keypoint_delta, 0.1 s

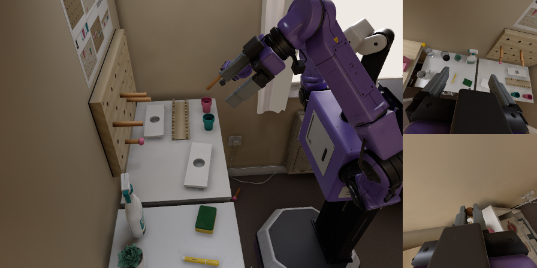R 99 792 1345, -34 57 75, 76 64 -13, 18. L 58 371 569, -71 71 -5, -6 0 100, 94. Base. Camera 1723, -1 67 74, 100 2 0

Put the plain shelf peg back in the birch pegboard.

R471481489492496495459479498 L500500500 B500500500
